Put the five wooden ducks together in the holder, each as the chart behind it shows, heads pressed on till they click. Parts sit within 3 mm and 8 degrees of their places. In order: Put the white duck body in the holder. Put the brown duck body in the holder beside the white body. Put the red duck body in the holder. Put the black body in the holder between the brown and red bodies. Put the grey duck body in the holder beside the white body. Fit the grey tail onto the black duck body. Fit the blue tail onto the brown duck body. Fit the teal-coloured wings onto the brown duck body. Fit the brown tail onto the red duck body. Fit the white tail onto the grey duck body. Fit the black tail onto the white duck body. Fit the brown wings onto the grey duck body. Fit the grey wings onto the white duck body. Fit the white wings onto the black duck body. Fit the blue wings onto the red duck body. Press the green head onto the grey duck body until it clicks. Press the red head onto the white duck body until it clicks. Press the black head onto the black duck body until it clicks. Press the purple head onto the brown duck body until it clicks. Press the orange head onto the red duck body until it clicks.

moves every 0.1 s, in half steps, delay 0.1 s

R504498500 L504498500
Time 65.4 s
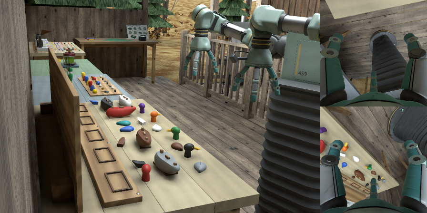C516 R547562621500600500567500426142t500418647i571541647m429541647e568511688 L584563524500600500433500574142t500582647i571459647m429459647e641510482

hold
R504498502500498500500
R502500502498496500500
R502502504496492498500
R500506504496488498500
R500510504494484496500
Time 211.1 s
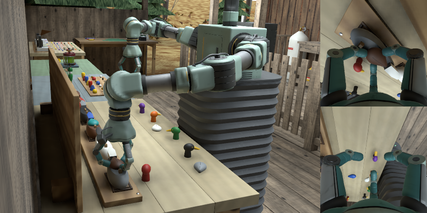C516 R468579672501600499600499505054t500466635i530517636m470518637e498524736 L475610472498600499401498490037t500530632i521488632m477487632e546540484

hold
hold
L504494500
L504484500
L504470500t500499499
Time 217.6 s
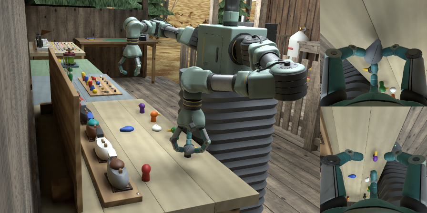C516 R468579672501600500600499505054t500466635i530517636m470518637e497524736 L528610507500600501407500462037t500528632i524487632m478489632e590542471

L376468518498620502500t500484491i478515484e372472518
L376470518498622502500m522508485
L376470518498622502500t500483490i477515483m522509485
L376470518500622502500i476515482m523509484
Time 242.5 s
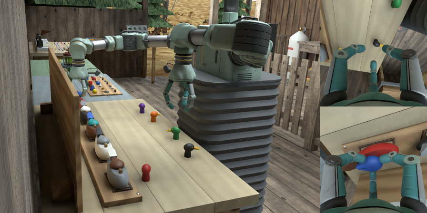C516 R405605649500600500461500408037t500472633i521511632m475512632e464539688 L523579533501600500541500591046t500531646i527484646m473484646e565515477

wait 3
R504496498
hold
hold
Ri475488481m528481476
hold
hold
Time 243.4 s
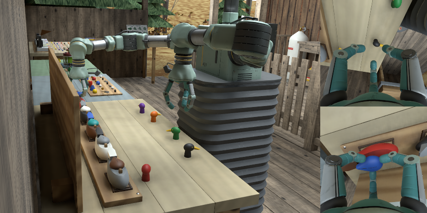C516 R406605649500600500461500408037t500472633i521511632m475512632e464539688 L523579533501600500541500591046t500531646i527484646m473484646e565515477

R504506498500496500500
R504514496500492502500
R504520496
R504518498
R502514500t500523483i475488482
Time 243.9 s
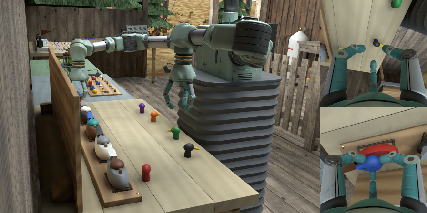C516 R406607648500600500464500407037t500472633i521511632m475512632e464540688 L523579533501600500541500591046t500531646i527484646m473484646e565515477

R502510500
R502508500
R504508500
hold
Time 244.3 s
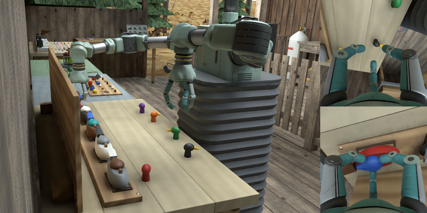C516 R406609648500600500465500406037t500472633i521511632m475512632e464542688 L523579533501600500541500591046t500531646i527484646m473484646e565515477

hold
hold
Rt500513492i486493492m516489490
Rt500499500i499500500m501500500
Rt500498500i501501500m499500500
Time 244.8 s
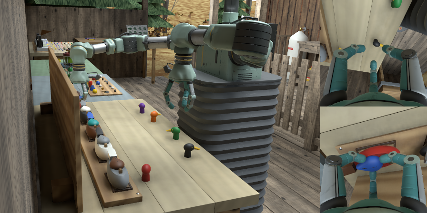C516 R406610648500600500465500406037t500472633i521511632m475512633e465542688 L523579533501600500541500591046t500531646i527484646m473484646e565515477

Rt500497500i502502500m498501500
Rt500497500i503502500m497502500
Rt500495500i506504500m496503502
R502494500t500497499i506504500m497503502 L502506512
R502482500t500500499i504504500m499502501 L501520530
